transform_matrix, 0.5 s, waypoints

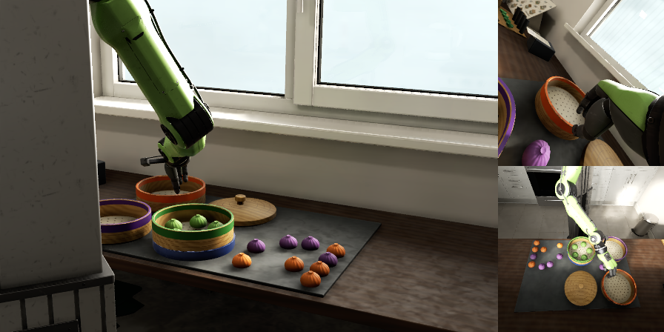R 479 -456 95, 27 -21 -94, 92 -23 32, 24, tips 15 27 124, 21 66 125, 4 66 125, -12 67 122. Camera -1253 105 668, 88 -39 -28, -41 -91 1
matrix: 0.280 0.921 0.271 0.479 0.951 -0.229 -0.205 -0.456 -0.127 0.315 -0.940 0.095; gripper: 0.024; thumb: 0.015 0.027 0.124; index: 0.021 0.066 0.125; middle: 0.004 0.066 0.125; ring: -0.012 0.067 0.122

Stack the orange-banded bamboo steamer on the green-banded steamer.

matrix: 0.262 0.922 0.286 0.481 0.956 -0.207 -0.208 -0.455 -0.132 0.328 -0.935 0.049; index: 0.021 0.065 0.125; middle: 0.004 0.067 0.125
